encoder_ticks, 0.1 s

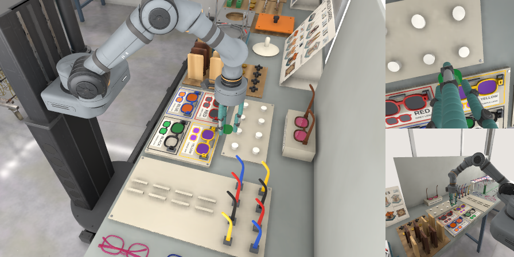R joints 41 -62 42 89 -16 56 -25, 573 46 52, 2 0 -100, 52 -85 1, 45. Torso joints 731. Camera 657 -666 768, -20 67 -72, 96 28 0
2515,1339,2523,3061,1868,2689,1767,45,731

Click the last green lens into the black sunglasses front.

2594,1260,2466,3190,1900,2609,1791,43,730
